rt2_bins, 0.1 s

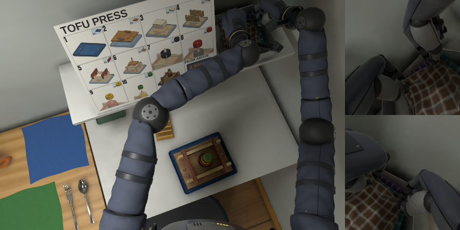R 780 -153 414, 13 25 -96, 92 33 21, 0, tips 16 39 124, 17 54 125, 6 44 66, -10 42 59, -21 41 53. L 759 -72 415, 45 10 -89, -89 -6 -45, 0, tips 15 -41 124, 16 -56 125, 7 -44 66, -10 -42 59, -21 -41 53. Base. Camera 196 109 1180, 30 0 -96, 4 -100 1

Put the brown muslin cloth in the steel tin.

0 130 129 128 128 128 128 255 128 123 129 127 132 129 128 127 130 128 128 129 129 127 129 130 129 128 128 128 128 255 128 133 129 128 124 129 128 128 129 128 129 130 128 128 128 128 128 128
